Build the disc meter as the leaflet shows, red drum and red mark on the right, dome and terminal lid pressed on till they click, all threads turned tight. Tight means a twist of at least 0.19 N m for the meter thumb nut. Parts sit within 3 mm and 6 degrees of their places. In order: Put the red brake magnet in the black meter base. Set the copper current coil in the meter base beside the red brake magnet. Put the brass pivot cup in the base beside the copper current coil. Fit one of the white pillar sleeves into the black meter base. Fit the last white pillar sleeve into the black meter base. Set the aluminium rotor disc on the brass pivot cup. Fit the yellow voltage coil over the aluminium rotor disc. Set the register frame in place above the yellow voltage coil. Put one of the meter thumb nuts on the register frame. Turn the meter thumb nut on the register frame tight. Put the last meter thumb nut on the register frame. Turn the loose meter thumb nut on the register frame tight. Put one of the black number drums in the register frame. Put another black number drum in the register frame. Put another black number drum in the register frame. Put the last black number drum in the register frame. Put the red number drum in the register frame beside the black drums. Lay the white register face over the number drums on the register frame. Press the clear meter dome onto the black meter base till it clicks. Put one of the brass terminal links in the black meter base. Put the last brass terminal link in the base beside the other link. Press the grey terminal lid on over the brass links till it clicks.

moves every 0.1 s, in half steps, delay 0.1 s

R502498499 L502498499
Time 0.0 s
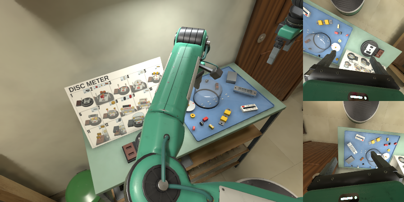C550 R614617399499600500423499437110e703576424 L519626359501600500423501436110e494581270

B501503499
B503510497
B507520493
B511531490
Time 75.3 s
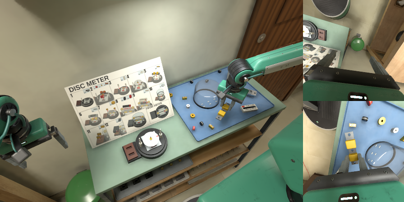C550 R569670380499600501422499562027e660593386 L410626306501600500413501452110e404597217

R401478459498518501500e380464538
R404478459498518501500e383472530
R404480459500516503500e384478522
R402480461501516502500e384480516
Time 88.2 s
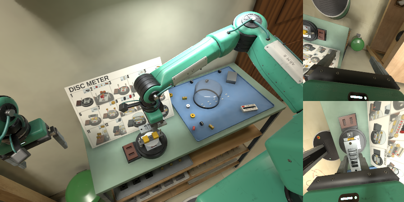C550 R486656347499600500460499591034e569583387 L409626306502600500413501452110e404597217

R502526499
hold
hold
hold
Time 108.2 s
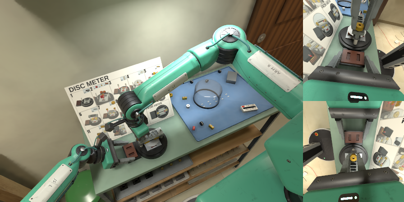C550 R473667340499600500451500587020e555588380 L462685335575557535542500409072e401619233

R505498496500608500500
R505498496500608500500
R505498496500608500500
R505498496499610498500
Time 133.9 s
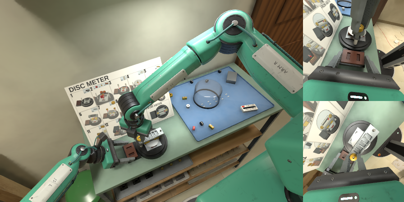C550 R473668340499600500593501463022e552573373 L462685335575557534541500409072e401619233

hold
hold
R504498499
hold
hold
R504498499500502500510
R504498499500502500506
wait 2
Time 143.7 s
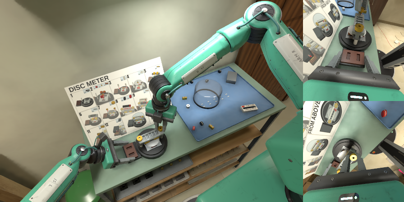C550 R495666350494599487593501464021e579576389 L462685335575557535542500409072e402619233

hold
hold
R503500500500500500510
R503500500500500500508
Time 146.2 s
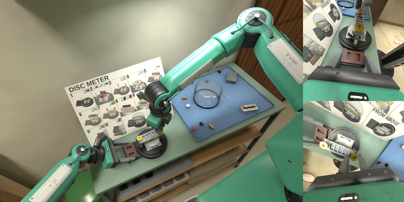C550 R495666350500600500544500590029e574581389 L462685335575557535542500409072e401619233

R503498497500394500500e504516507
R502498499498394501500
R502498499500394500500
R503500500500394500500
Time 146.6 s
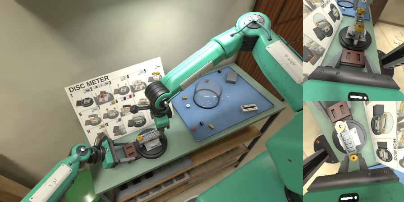C550 R494666350499600500467499594029e575585390 L462685335575557535542500409072e402619233

R503498500500394500500
R503498500500394500500e500514503
R503498497500394500500
R503498497500394500500
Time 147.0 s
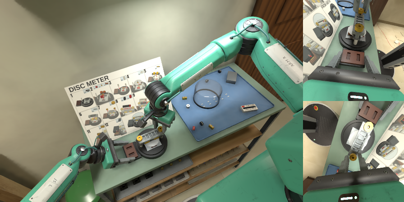C550 R495666351499600500410499543029e576589392 L462685335575557535542500409072e401619233

R503500500500394500500
R503500500500394500500
R502498499500394500500e498510501
R502498499500394500500
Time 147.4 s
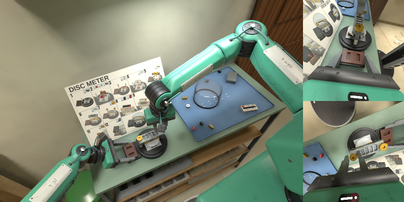C550 R495666351499600500406499467029e577593393 L462685335575557535542500409072e402619233

R503498500502396499500
R503498500502402499500
R503498500500438500500
R502500499500476500500
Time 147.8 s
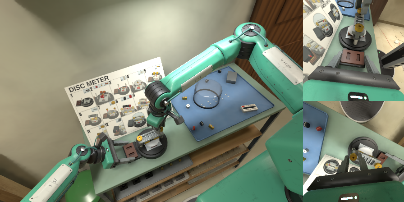C550 R495666351499600501455500411029e576595393 L462685335575557535542500409072e402619233

hold
R503498497500500500471
hold
hold
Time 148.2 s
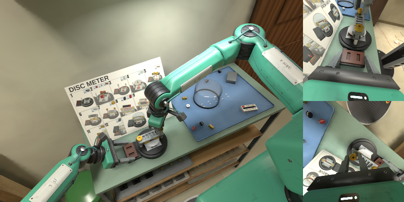C550 R495666350499600500465500406022e576595393 L462685335575557535542500409072e402619233

hold
R503498500500508500500
R503498500500544500500
R503498500500584500500e497488497
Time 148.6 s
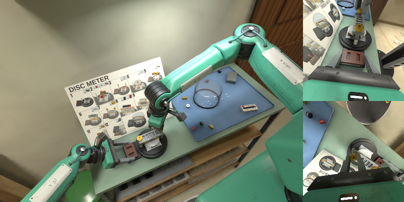C550 R495666350499600500463500407021e576595393 L462685335575557534542500409072e402619233

R502498499501602502500
R502498499501604502500
R502498499498606501500
R502498499498606501500e497488497
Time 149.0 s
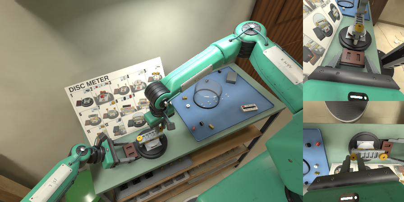C550 R495667351500600501412500452021e576593392 L462685335575557534542500409072e402619233

R502498499501604502500
R502498499501606502500
R502498499500606503500
R500498497500606503500e499484496
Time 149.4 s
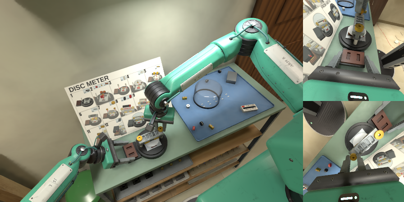C550 R495667351500600500404500528021e576590392 L462685335575557535542500409072e402618233

R500498497501606502500
R500498497501606502500
R500498497501606502500
R502498499500606503500e496482493
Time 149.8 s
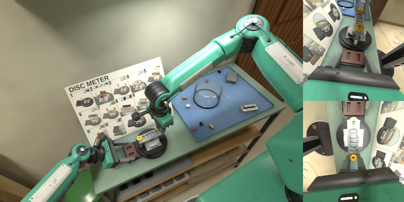C550 R495667350500600500452500587021e575587391 L462685335575557535542500409072e402619233

R500498500500606503500
R500498500501606502500
R500498500500606500500
R502498499500606500500e495476491
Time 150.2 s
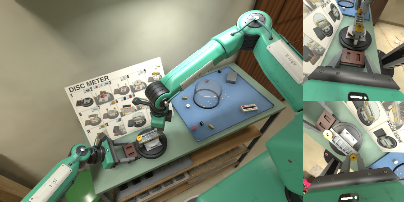C550 R495667350499600500527500596021e575583389 L462685335574557535542500409072e402619233

R502498499501606502500
R502498499501606502500
R503498500500606500500
R503498500500606500500
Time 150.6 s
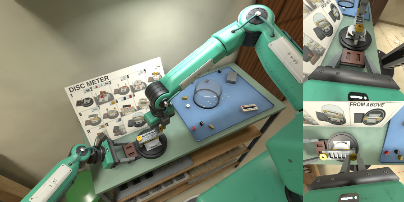C550 R495667350499600500587501548021e574577387 L462685335575557535542500409072e401618233

R503498500500606500500e491472484
R503498500500606500500
R503498500500606500500
R503498500502598499500
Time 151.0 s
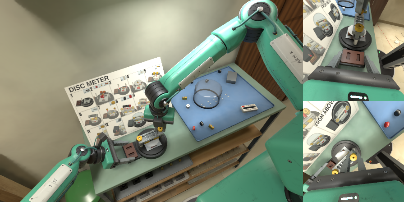C550 R494667350499600500596501472021e573572384 L462685335575557535542500409072e401619233

R503498500502562499500
hold
hold
hold
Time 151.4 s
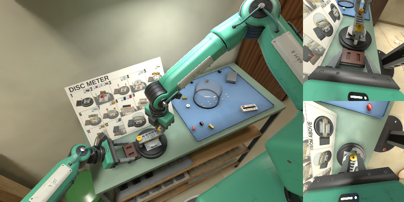C550 R494667350499600500573501432021e571568382 L462685335575557535542500409072e401619233

R504498499500500500510
R504498499500500500508
hold
R503498500
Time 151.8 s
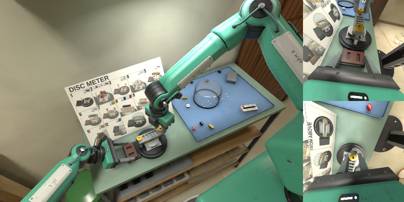C550 R495667350499600500573500432029e571568382 L462685335575557535542500409072e401619233

R503498500500476500500
R503498500500436500500
R502498499500406500500
R502500499500396500500
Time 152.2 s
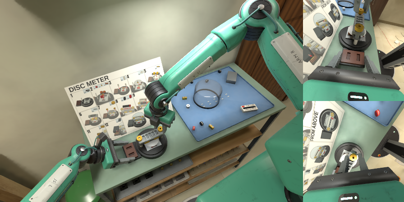C550 R495666350500600500590500457029e572570383 L462685335575557535542500409072e402619233

R503498500498394501500
R503498500498394501500e507526515
R504498499501394502500
R503498497501394502500
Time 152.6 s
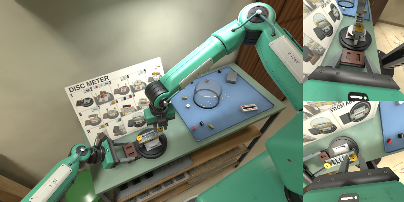C550 R495666351499600500594501533029e574576387 L462685335575557535542500409072e402619233

R502500499500394500500
R503500500500394500500
R503498500500394500500
R503498497500394500500e501520507
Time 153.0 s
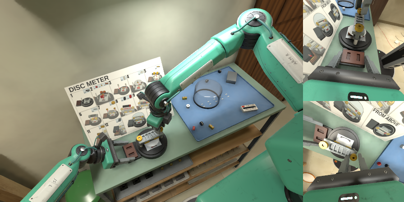C550 R495667351499600500543500591029e575581389 L462685335575557535542500409072e401619233

R502498499500394500500
R503500500500394500500
R503500500500396500500
R503498500500396500500e501516504
